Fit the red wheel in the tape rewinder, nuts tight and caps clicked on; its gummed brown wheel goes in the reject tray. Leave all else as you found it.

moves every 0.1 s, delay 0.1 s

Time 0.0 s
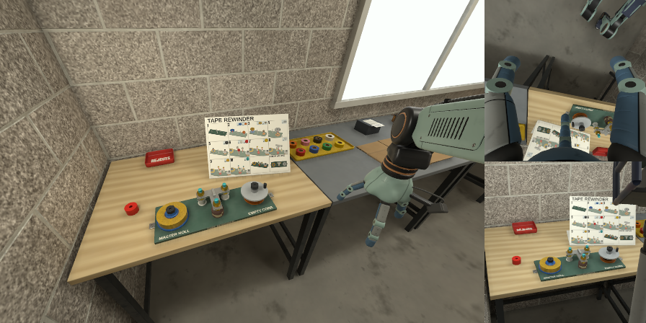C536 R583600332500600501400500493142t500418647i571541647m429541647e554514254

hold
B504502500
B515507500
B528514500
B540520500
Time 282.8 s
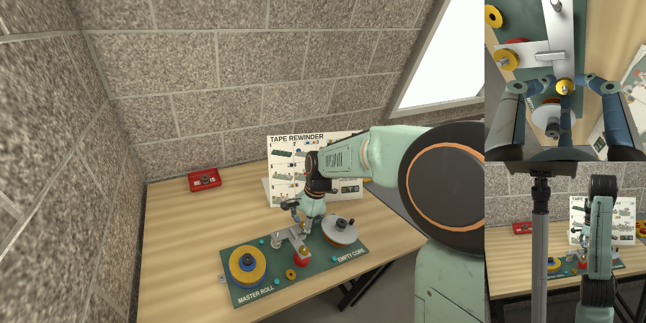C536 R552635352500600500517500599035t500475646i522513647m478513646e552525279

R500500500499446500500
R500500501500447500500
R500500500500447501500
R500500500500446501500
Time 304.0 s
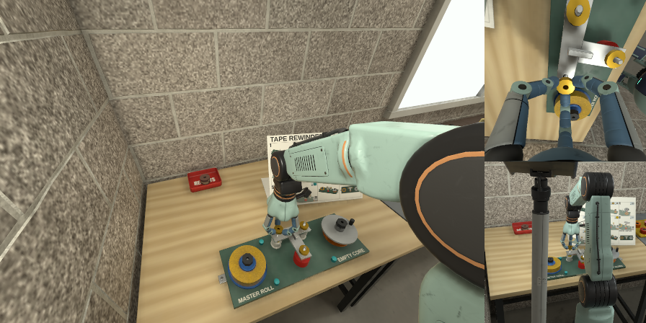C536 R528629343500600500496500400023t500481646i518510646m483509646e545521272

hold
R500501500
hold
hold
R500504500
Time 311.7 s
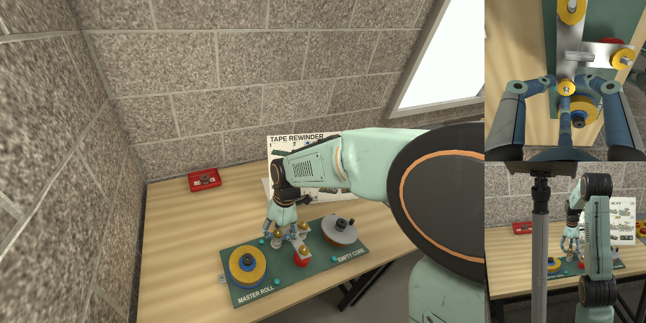C536 R528634343500600500493500400034t500475646i522512646m478513647e545522274

hold
R500500500500499500500
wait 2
Rt500504500i497498500m504497500
R500500500500502500500
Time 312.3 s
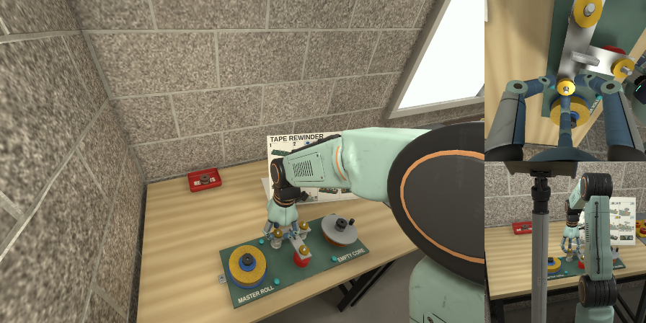C536 R528634343500600500504500400034t500475646i522512646m478513647e545522274

R500500500500506500500t500504500m504497500
R500500500500510500500t500504501i497498501m500500499
R500501500500519500500t500504500i500501500m500500499
R500501500500529500500t500505500
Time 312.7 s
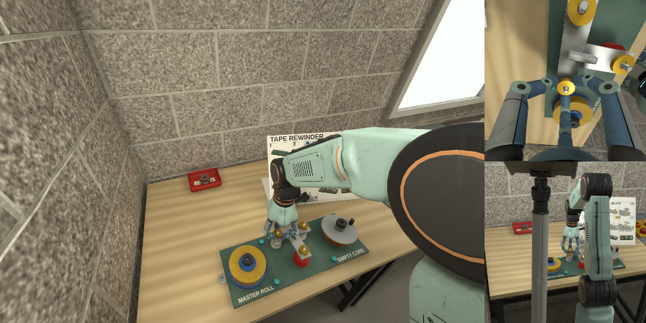C535 R528634343500600500495500400027t500479647i520511646m481511647e545522274

R500500500500540500500t500505498i493497497m508495497
R500500499500549500500t500510495i485492493m516491493
R500500499500553500500t500514492i479488489m521488489
R500500500500554500500i479490489m519490490
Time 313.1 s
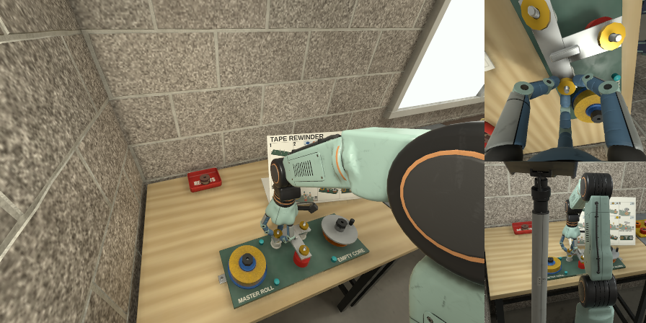C536 R528634343500600500442500419025t500481647i519510646m482510646e545522274

R500500500500554500500
R500500499500554500500m518491491
R500500500500553500500
R499500500500553500500
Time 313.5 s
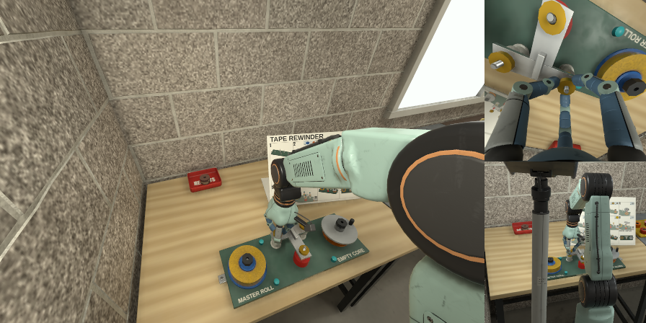C536 R528634343500600500401500488023t500482646i519509646m483509646e545522274

R499499500500553500500
R499500500500553500500
R499500501500554500500
R499499501500554500500
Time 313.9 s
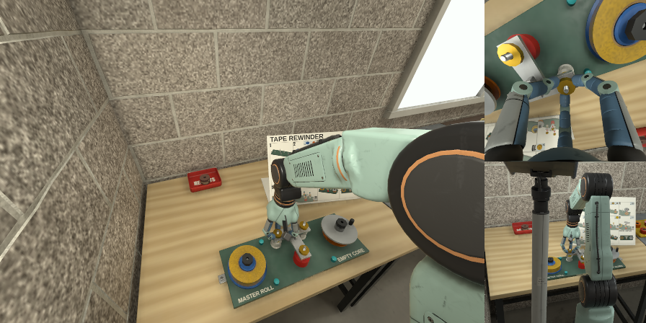C536 R528634343500600500423500563023t500481646i519509646m483509646e545522274

R499500501500553499500
R499500501500553499500
R499499502500553500500i479492490m518493491
R500500502501554500500
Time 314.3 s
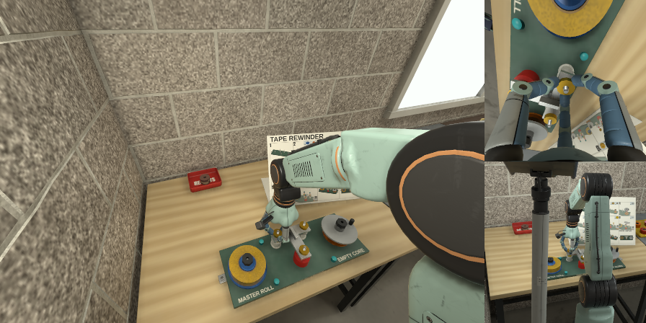C535 R528634343500600500493500600023t500481646i519509646m483509646e545522275

R500500502501554500500
R500499502501553500500
R500500502500553500500
R500500502500554500500
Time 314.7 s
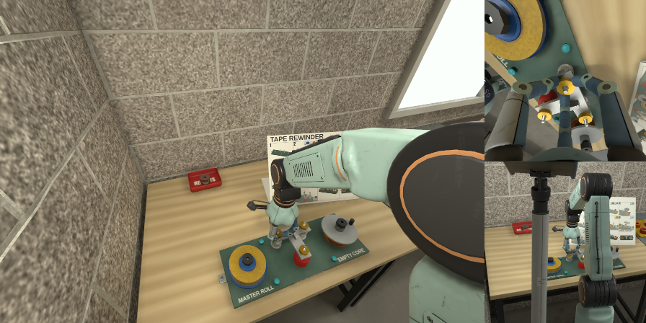C535 R528634343500600500568500574023t500481646i518509646m483509646e545522275

R501500502500554499500
R501500501501554499500
R501500501501553500500
R501500501500553500500
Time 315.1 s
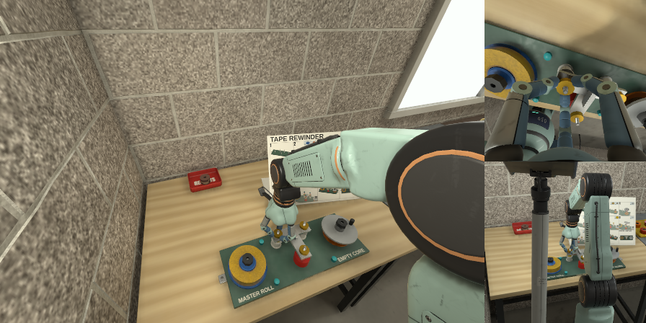C536 R528634343500600500600500491023t500481646i518509646m482510646e545522274

R501500501500554499500
R501500501500552499500
R501500501500544500500t500515493i482491490m520493491
R501500501500534500500
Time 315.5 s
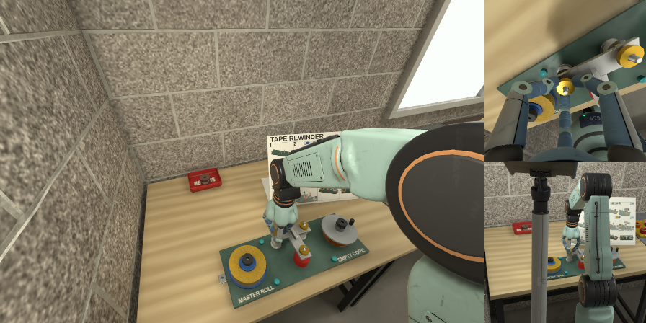C536 R528634343500600500570500429023t500481646i517510646m482510646e545522275

R501500500501519499500
hold
R501500500500501500500
hold
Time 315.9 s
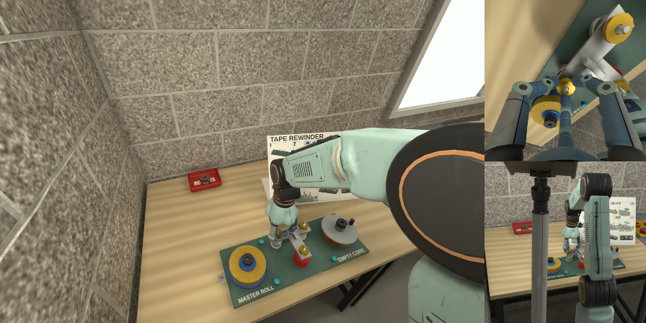C536 R528634343500600500544500410023t500482646i518510646m482511646e545522275

hold
R501500500500497500500t500511495i486492493m515493493
R501500500500493500500t500504498i495497498m505498498
R501500500500483500500t500499500i501500500m499501500
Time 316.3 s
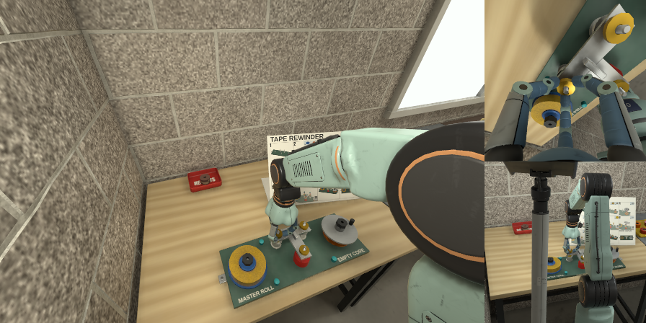C536 R528634343500600500544500410023t500482646i518510646m482511646e545522275

R501500500500471500500t500497500i503501500m498502500
R501500500500459500500t500496500i504502500m498503500
R500500500500450500500
R500500500500447500500i501501500
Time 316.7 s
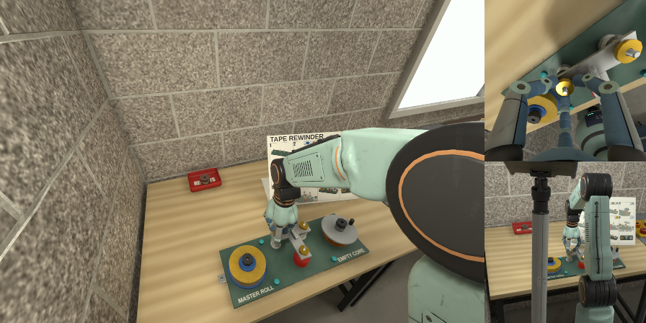C536 R528634343500600500583500444031t500477646i521511646m479512647e545522275

R500500500500447501500t500499500
R500500500500446501500t500499500m499500500
R500500500500446500500t500499500i501500500
R500500500500446500500t500499500
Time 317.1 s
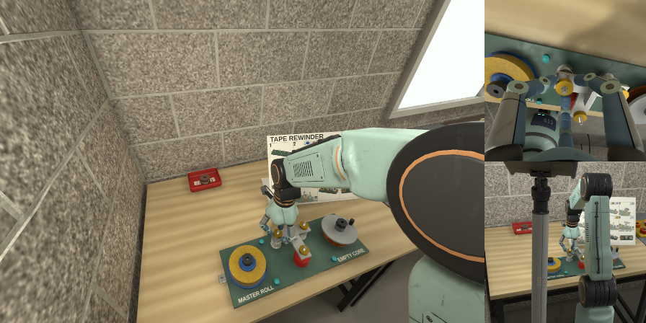C536 R528634343500600500599500512033t500476646i521512646m479513647e545522275

R500500500500447500500
R500500500500447500500
R500500500499446500500
R500500500499446500500
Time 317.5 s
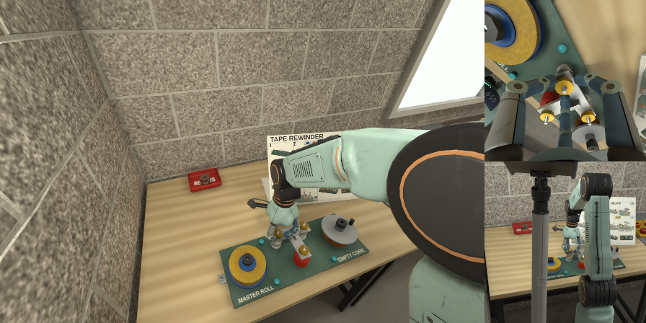C536 R528634343500600500550500586034t500475646i522512646m478513647e545522275

R500500500500446501500
R500500500500446501500
R500500500500447500500
R500500500500447500500
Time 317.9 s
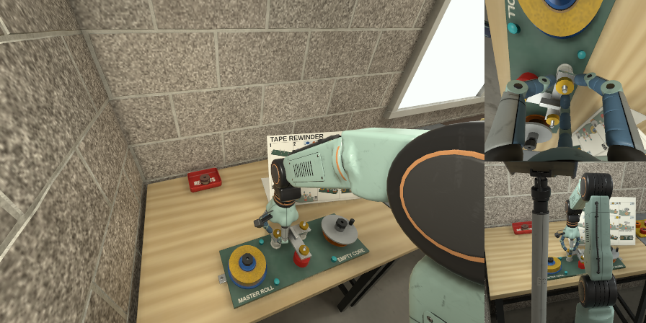C536 R528634343500600500481500598034t500475646i522512646m478513647e545522274

R500500500500447500500
R500500500500446500500
R500500500499446500500
R500500500499446500500
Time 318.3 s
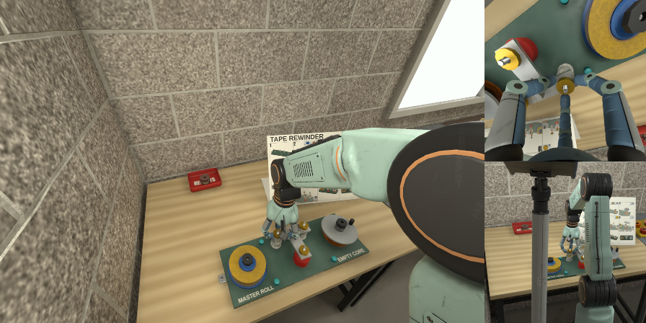C536 R528634343500600500410500544034t500475646i522512646m478513647e545522275

R500500500500446500500
R500500500500447500500
R500500500500447500500
R500500500500446501500
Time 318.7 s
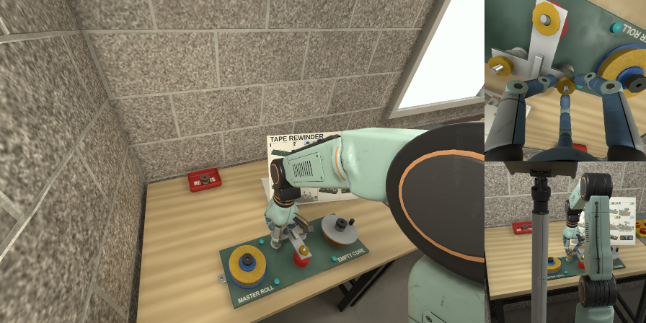C536 R528634343500600500403500474034t500475646i522512646m478513647e545522275

R500500500500446501500
R500500500500447500500
R500500500500448500500
R500500500500456500500
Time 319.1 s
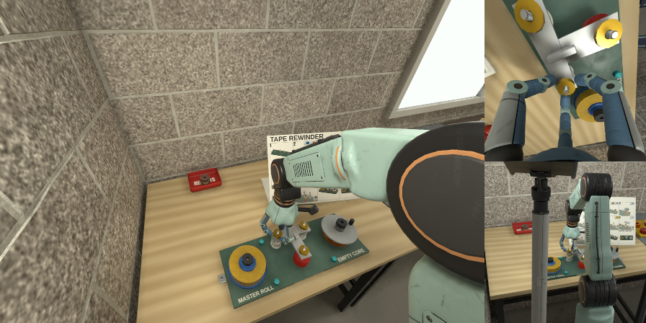C536 R528634343500600500453500412034t500475646i522512646m478513647e545522275

R500500500500465500500
R500500500500480500500
hold
hold
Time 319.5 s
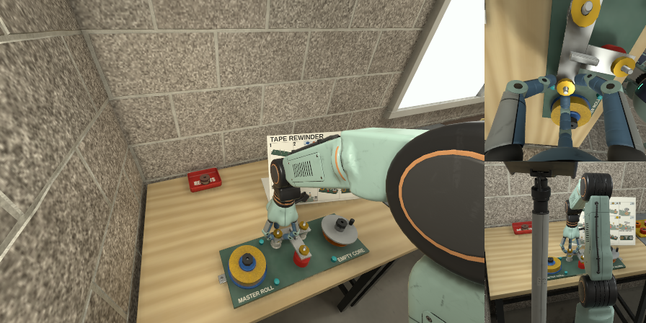C536 R528634343500600500504500400034t500475646i522512646m478513647e545522275

Rt500504500i496498500m505497500
R500500500500502500500
R500500500500506500500
R500500500500510500500t500504500i496498500m500500499
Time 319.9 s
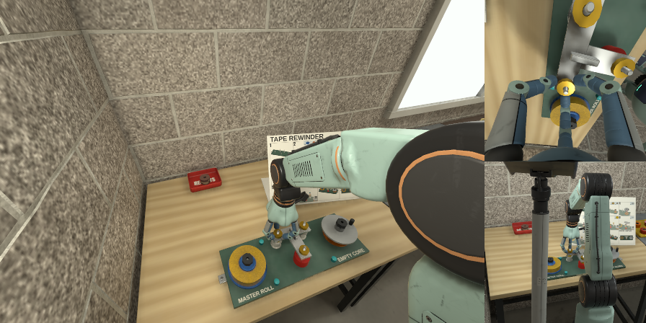C536 R528634343500600500502500400029t500478646i520511646m480512647e545522275

R500500500500519500500t500504500i498500500m500500499
R500500500500529500500t500500499m503498499
R500500500500541500500t500505498i491496496m511493496
R500500500500549500500t500509496i485493493m516490493
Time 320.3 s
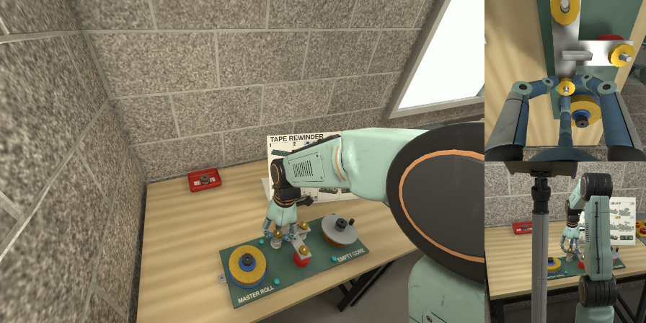C536 R528634343500600500466500406027t500480646i519510647m481512647e545522275

R500500500500553500500t500510495i484493492m516490492
R500500500500554499500t500511495i482493491m517489491
R500500500500553499500t500512494i480492490m518488490
R500500500500553500500t500513494i479492489m519488489
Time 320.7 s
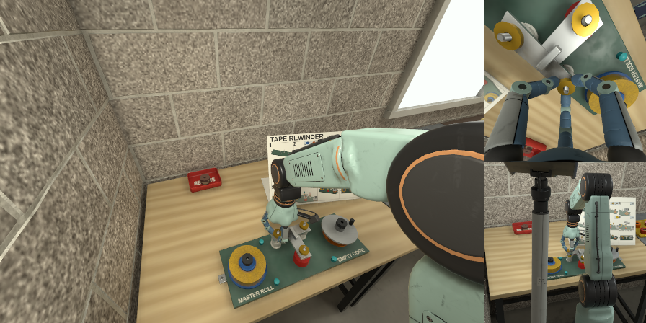C536 R528634343500600500414500450024t500481646i519508646m483511647e545522275

R500500500500553500500i479493489
R499500501500553500500
R499500501500554500500
R500500501500554499500
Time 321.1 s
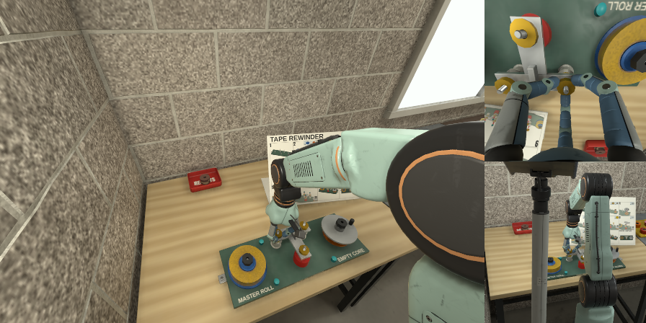C535 R528635343500600500407500538024t500481646i519508646m483510646e545522275

R500500501500553499500
R499500501501553500500
R500500501501553500500
R500500502500553500500
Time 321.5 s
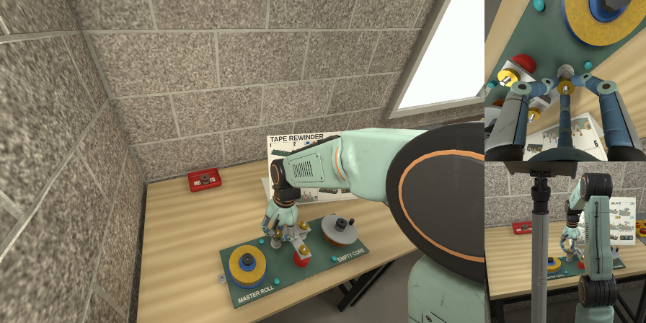C535 R528635343500600500464500593024t500481646i519508646m483510646e545522275

R500500502500554500500i479494490m518490490
R500500502500554500500
R500500502500553500500
R501500502500553499500
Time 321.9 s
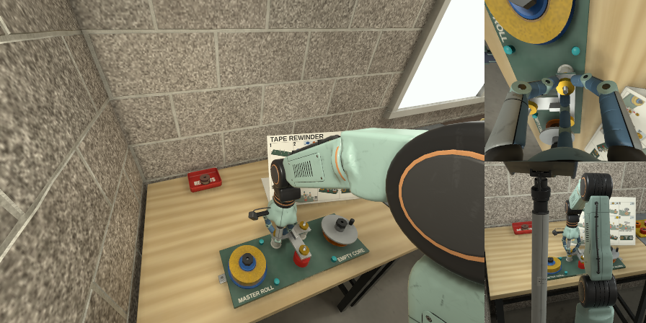C535 R528635343500600500534500594024t500480646i518508646m482510646e545522275

R501500501501554499500
R501500501501554499500i479496490
R501500501500553500500
R501500501500553500500
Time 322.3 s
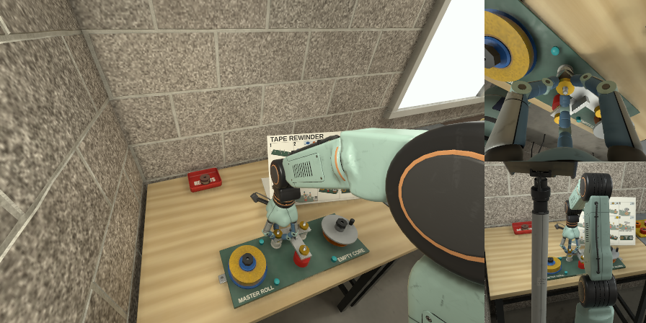C535 R528635343500600500592500540024t500480646i518508646m482510646e545522275

R501500501500553499500
R501500500501553499500m520491490
R501500500501553500500i482493491
R501499500500552500500
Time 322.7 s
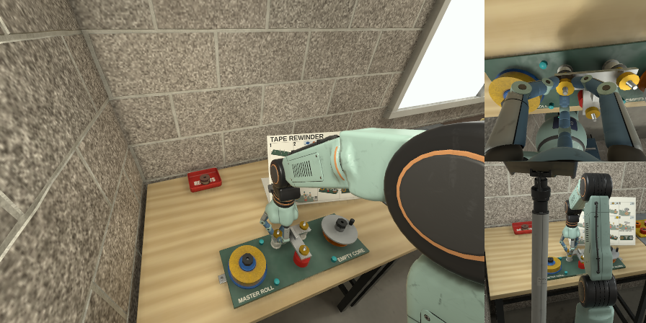C536 R528635343500600500588500453024t500481646i516511646m481509646e545522275

R501500500500545499500i483491491m521492490
R500500500500535499500
R500499500500519500500
R501500500500506500500
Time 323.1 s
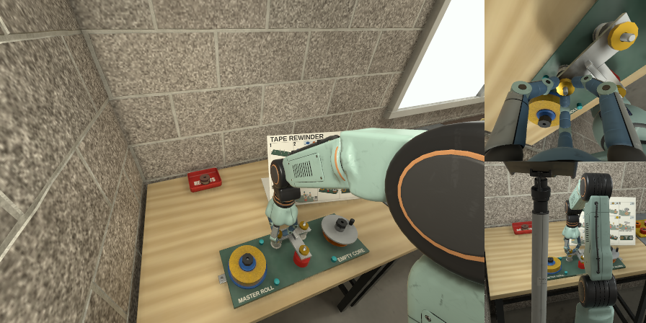C536 R528635343500600500548500412024t500481646i517510646m482510647e545522275

hold
hold
R500500500500497500500t500507497i490495495m511495495
R500500500500493500500t500501500i499500500m501500500
